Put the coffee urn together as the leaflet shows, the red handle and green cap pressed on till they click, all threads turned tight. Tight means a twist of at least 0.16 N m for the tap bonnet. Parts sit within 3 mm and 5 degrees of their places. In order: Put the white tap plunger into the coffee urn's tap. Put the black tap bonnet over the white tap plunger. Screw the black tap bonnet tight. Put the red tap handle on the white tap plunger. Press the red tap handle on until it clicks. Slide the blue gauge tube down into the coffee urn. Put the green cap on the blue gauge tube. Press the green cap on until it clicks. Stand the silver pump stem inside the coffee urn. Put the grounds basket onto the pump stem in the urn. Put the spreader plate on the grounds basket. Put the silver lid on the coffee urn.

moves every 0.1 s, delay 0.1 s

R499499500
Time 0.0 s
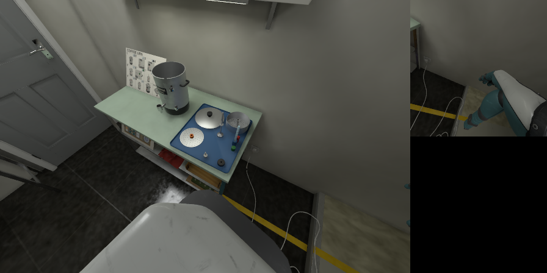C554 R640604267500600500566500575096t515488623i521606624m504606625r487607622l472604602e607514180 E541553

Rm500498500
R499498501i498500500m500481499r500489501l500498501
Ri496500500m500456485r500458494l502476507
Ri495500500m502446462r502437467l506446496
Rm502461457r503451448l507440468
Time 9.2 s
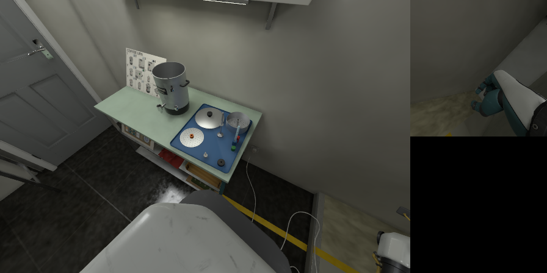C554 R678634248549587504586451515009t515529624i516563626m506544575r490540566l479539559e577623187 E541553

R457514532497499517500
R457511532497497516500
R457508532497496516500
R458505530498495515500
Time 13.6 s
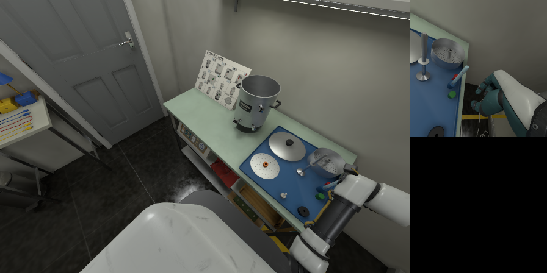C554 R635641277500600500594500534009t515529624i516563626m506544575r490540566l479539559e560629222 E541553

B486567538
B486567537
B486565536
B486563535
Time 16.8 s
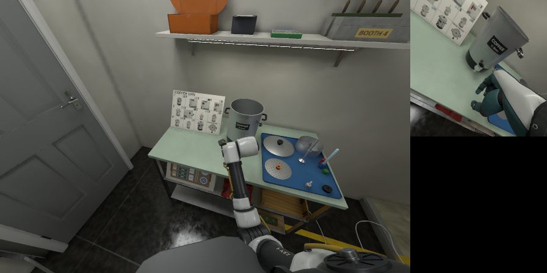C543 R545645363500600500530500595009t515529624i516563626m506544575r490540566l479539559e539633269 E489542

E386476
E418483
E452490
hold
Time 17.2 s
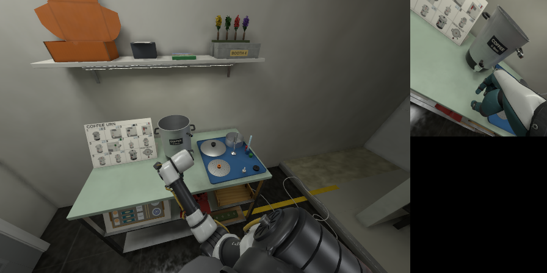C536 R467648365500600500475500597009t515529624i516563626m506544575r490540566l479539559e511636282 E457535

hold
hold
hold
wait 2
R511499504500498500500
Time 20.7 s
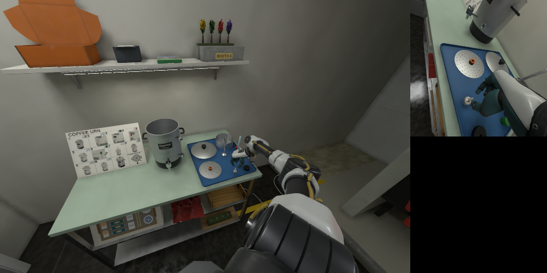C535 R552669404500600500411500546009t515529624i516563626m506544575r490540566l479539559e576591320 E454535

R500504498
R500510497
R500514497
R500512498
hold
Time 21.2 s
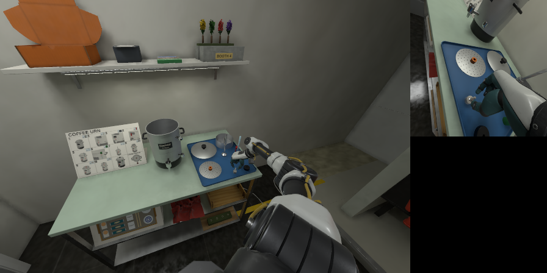C535 R552672403500600500411500546009t515529624i516563626m506544575r490540566l479539559e574594320 E454535

R499501498
hold
hold
R499498498
Rt500506500i501494500
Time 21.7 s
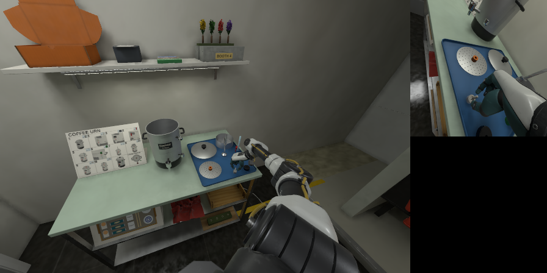C535 R552675403500600500411500546009t515529624i516563626m506544575r490540566l479539559e572596321 E454535

hold
Rt500505500i501494500
Rt499505500i500494500
Rt499505500i500494500
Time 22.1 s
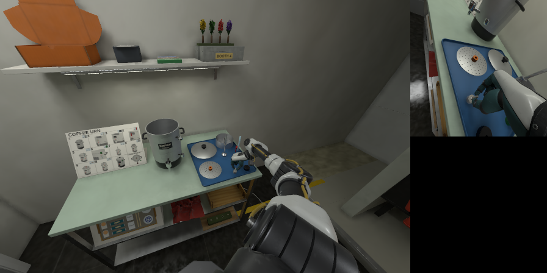C535 R552675403500600500411500546001t515535624i516557626m506544575r490540566l479539559e572596321 E454535

Rt500501499
R499498497t501505498i501494497m500500499r500500499l500500499
Rt501508497i501492497m500500497r500500497l501500497
Rt501510497i501495497
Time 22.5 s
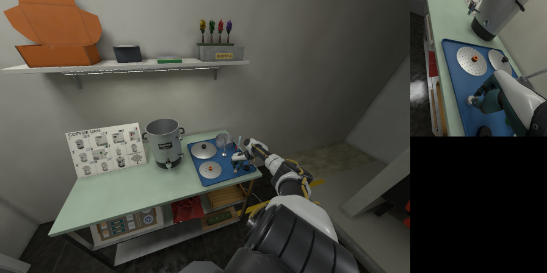C535 R552675403500600500411500546000t515535625i516552626m506544574r490540565l478539559e572596321 E454535

Rt502509497m500500497r500500497l501501497
Rt501508498i500498499m500500497r500500497
Rt501506498i500499499m500500497r500500497l500500498
Rm500500497r500501498l500501499
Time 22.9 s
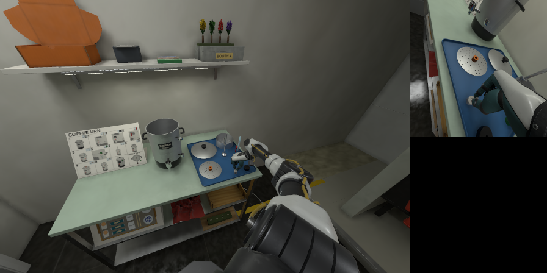C535 R552675403500600500411500546000t515534625i517551625m506544570r490540561l479540555e572596320 E454535

hold
R498493499t501508498
R495485499501501500500
R486478499501505499500
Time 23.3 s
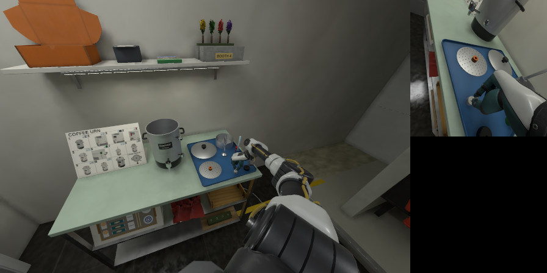C535 R552675403500600500411500546000t515534625i517551625m506544567r490541560l479541554e572596320 E454535

R472477499500511499500
R460478499500515500500
R453479498500518501500
R451479497500519501500
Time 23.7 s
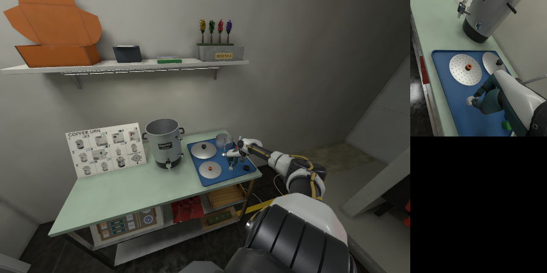C535 R541667404501600500419500558000t515534625i517551625m506544567r490541560l479541554e579590319 E454535

R450478496500519501500
R451478496501519501500
R451478496501520500500
R451478495501521500500
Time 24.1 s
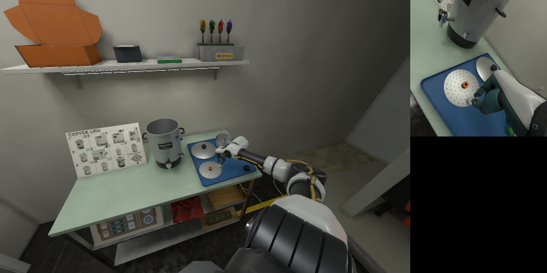C535 R523659402500600500435500576000t515534625i517551625m506544567r490541560l479541554e580593316 E454535

R452478495500521500500t502507498i500500499m500500501r499500501l500499501
R452479495501521500500
R453481495501521500500
R454482494501521500500t502509498i500499499
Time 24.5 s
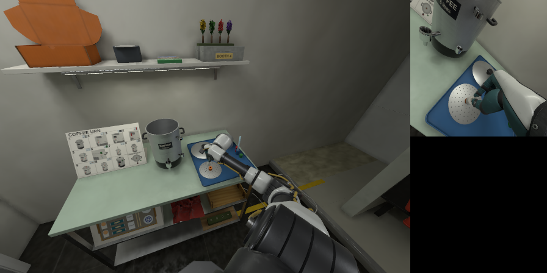C535 R507652401500600501455499589000t515534625i517552626m506544568r490541561l479540555e566610314 E454535

R455483494500521500500t501508498i500499499m500500499r500500499l500500499
R455484494500521500500i500499499
R456486495500520500500t501508498i500498499
R456487495500520499500i500499499r500501499
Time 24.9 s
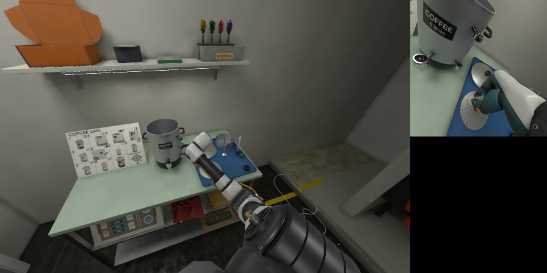C535 R488646399499600501485499599000t515535625i517552626m506544567r490541560l478540554e539623312 E454535

R457488495500520499500t501507498
R457489496501521499500
R458491497501521500500r500500501
R458493497501520500500
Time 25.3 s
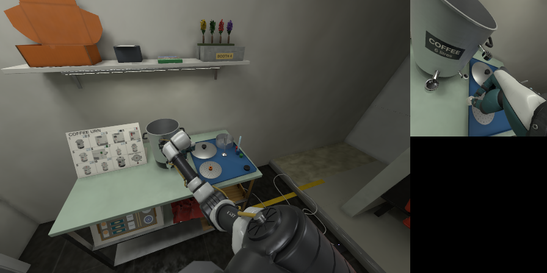C535 R471642398500600501512499599000t515535625i517552626m506544567r490542560l478540554e512624310 E454535

R458495497500520500500
R459496498500520500500
R460497499501519500500
R465499500501517500500
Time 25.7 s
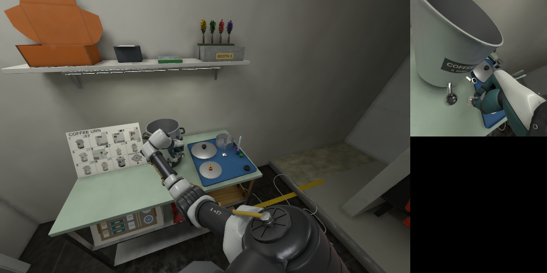C535 R457641397500600501535499594000t515535625i517552626m506544567r490542560l478540554e492615309 E454535

R472502500501513500500
R481503500501509500500
R491502499500505500500
hold
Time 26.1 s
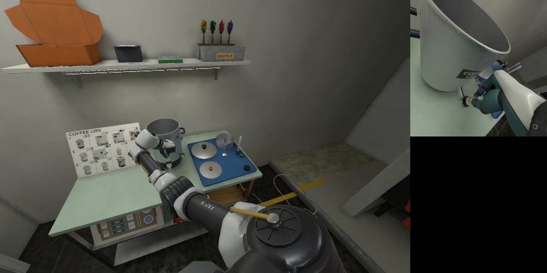C535 R446642398501600502552498585000t515535625i517552626m506544567r490542560l478540554e481604310 E454535

hold
hold
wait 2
R501498499
hold
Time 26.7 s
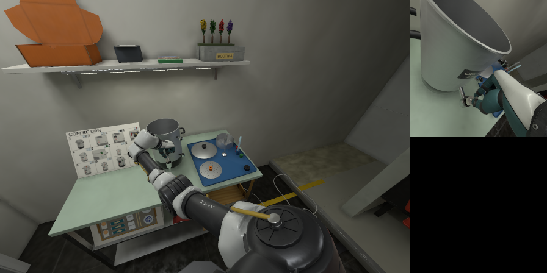C535 R445642398500600502553498585000t515535625i517552626m506544567r490542560l478540554e480603310 E454535

hold
hold
R500499499
R500501499502500499500
R501502500
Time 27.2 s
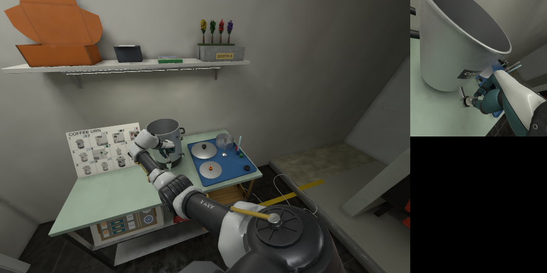C535 R446642398500600502553498585000t515535625i517552626m506544567r490542560l478540554e480603311 E454535

R501504499
R501504499501500500500
R500505498
R500505498
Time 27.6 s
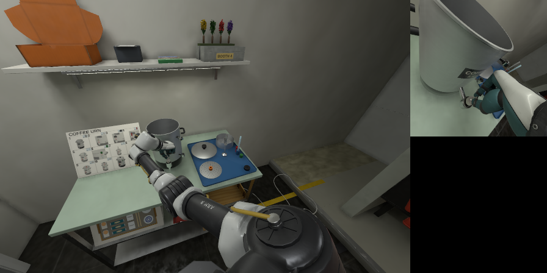C535 R446644398501600504553496585000t515535625i517552626m506544567r490542560l478540554e480604310 E454535

R500505498
R500505498
R500504498
R500504498
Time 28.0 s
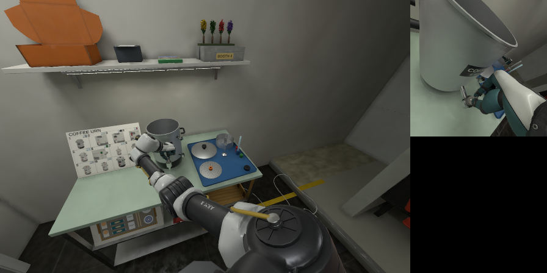C535 R446647398501600504553496585000t515535625i517552626m506544567r490542560l478540554e480604310 E454535

R500505499
R500505499
R500504499
R501504498
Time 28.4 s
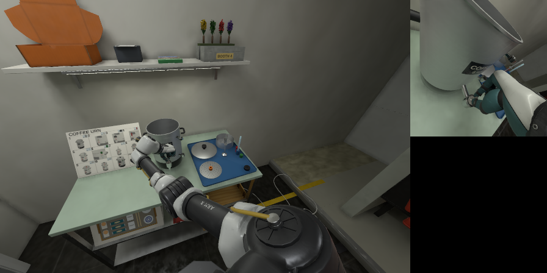C535 R446650398501600504553496585000t515535625i517552626m506544567r490542560l478540554e480604310 E454535

R501505498
hold
R500498498
hold
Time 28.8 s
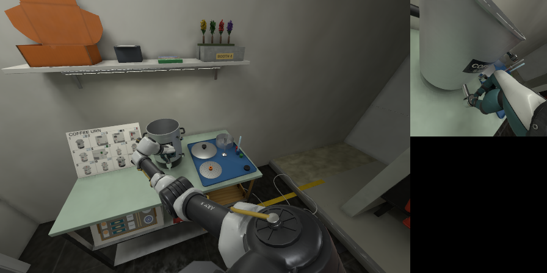C535 R446651398501600504553496585000t515535625i517552626m506544567r490542560l478540554e480604310 E454535

hold
hold
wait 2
Rt500506498i500499499m500500501
Rt500502499i500499500m500500501
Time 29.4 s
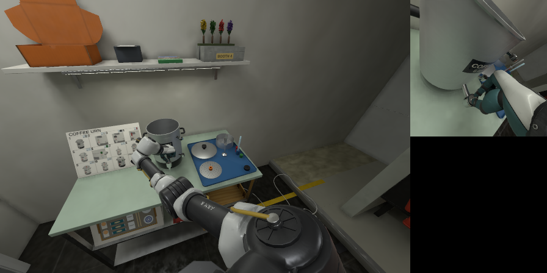C535 R446651398501600504553496585000t515535624i517552626m506544568r490542560l478540554e480605310 E454535

Rt500499500i500501500m500500499
Rt500497500i499503501m500500499
Rt500496500i499505501
Rt500491500i498516500m500500503r500500502l500500502
Rt500495500i498512499m500500505
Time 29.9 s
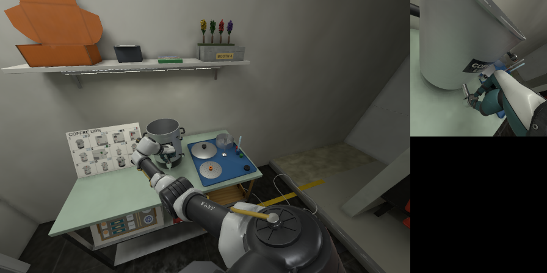C535 R446651398501600504553496585004t515531624i516555626m506544567r490542561l478540554e480605310 E454535

Rt500501500i499507499m500500502r500500502l500500503
Rm500500502r500500502
Rm500500502r500500502
Ri500499500r500500502l501500501
Rm500500502l501500501
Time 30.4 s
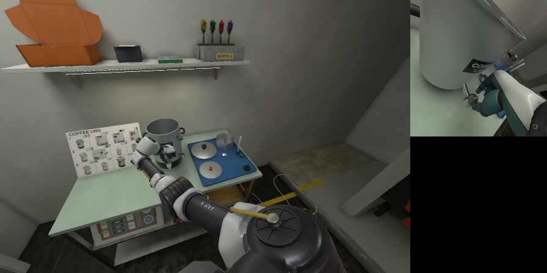C535 R446651398501600504553496585009t515530625i515565626m506544572r490541564l478540558e480605310 E454535

Rr500499501
Rr500499501l500499501
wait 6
R501488499
R502479499t500495500i500505500
R511480499t500483500i500517500
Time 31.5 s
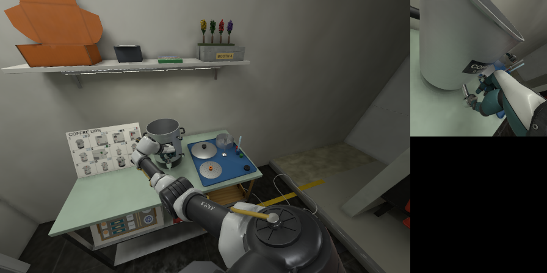C535 R446649398501600504553496585009t515530625i515564626m506543574r490540566l478539559e480605310 E454535

R523490499
R539500499i500511499
R550504500499500500500
R557508501t500498500
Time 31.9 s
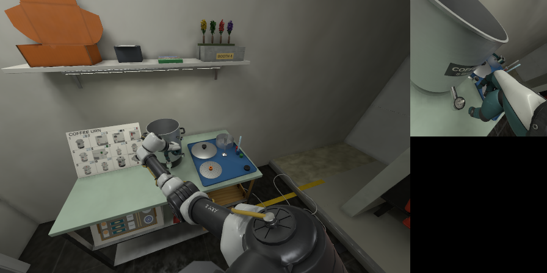C535 R456646398501600504553496585033t515514625i515580625m506544574r490540566l478539559e486610309 E454535

R560509501
R559510501
R559510501
R558511502499500500500
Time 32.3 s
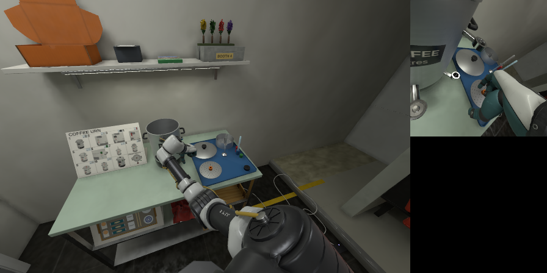C535 R478650399501600503553497585035t515512625i515581625m506544574r490540566l478539559e503621309 E454535

R559512503
R559513504
R559513505
R558514505499500500500
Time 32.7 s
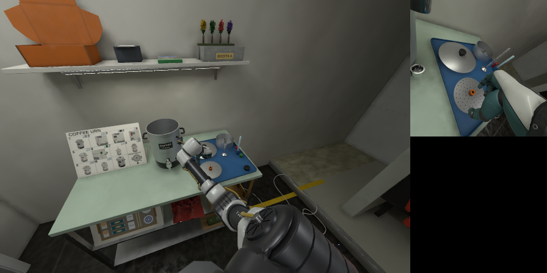C535 R500656401501600502553498585035t515512625i515581625m506544574r490540566l478539559e524625310 E454535

R557514506
R557514507
R558514508
R558514509
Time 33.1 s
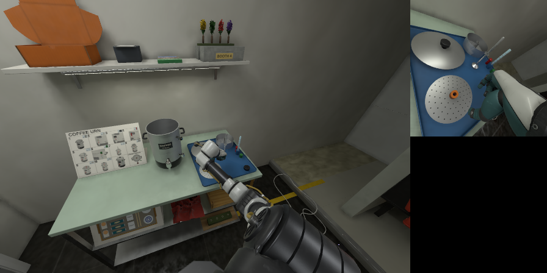C535 R522662404501600501553499585035t515512625i515581625m506544574r490540566l478539559e545623311 E454535

R557514509
R557513509499501500500
R557513509
R557512509
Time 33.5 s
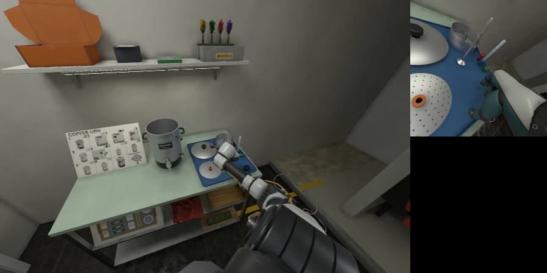C535 R544668408501600500553500585035t515512625i515581625m506544574r490540566l478539559e562615312 E454535

R557512508
R555512508
R551511507
R541510505
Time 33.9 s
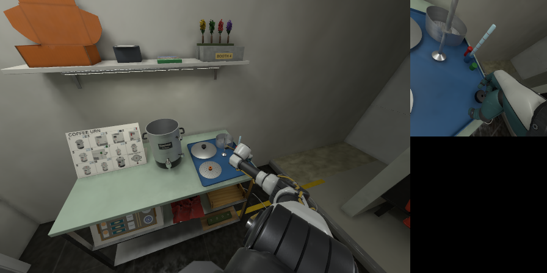C535 R565673412500600500553500585035t515512625i515581625m506544574r490540566l478539559e570608312 E454535

R528507502
R513504500
hold
R499498499
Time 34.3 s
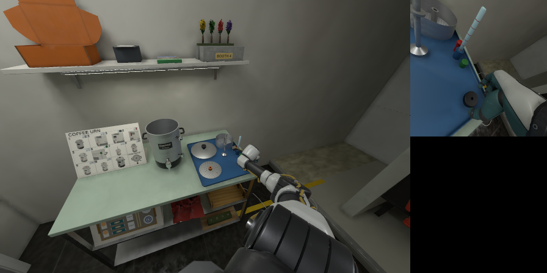C535 R575677413500600500553500585035t515512625i515581625m506544574r490540566l478539559e571607313 E454535

hold
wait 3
R498498499
hold
hold
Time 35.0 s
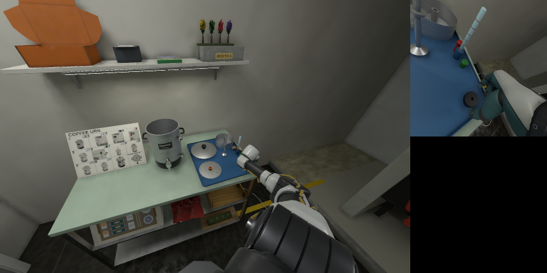C535 R575677413501600500553500585035t515512625i515581625m506544574r490540566l478539559e571607313 E454535

hold
R500506498
R500513497
R500517497
R499513499
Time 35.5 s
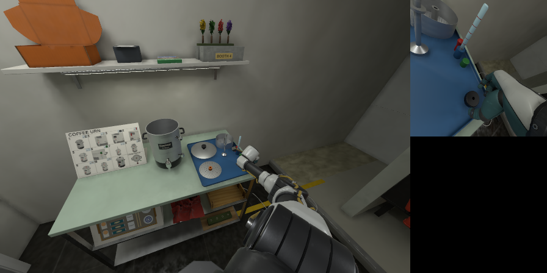C535 R575679413500600500554500584035t515512625i515581625m506544574r490540566l478539559e569609313 E454535

R499508499
hold
hold
Rt500505500i500495500
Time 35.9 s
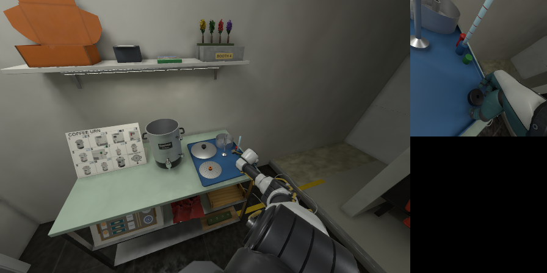C535 R575684413501600500553500585035t515512625i515581625m506544574r490540566l478539559e565611313 E454535

hold
Rt500505500i500495500
Rt500504500i500496500
Rt500504500i500496500
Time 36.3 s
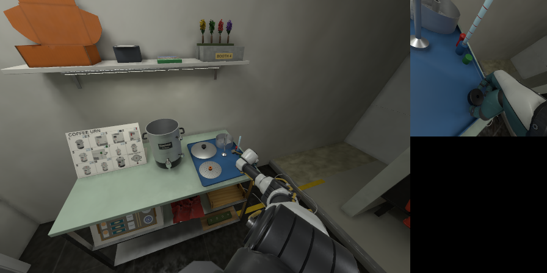C535 R575684413501600500553500585027t515518625i515575625m506544574r490540566l478539559e565611313 E454535

Rt500504500i500496500
Rt500505500i500496500
Rt500503499i500498500
Rt500507499i501493499m500500498r500500499l501500499
Rt500510498i501489498m500500497r500500497l501501497
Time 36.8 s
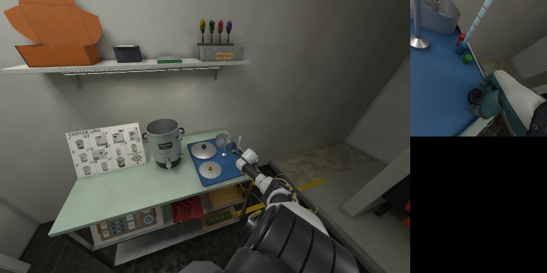C535 R575683413501600500553500585023t515520625i515574625m506544574r490540566l478539559e565611314 E454535

Rt500510498i501489498m500500497
Rt501512498i501488498m500500497r500500497l501500497
Rm500500497r500500497l501500498
Rm500500497l500500498
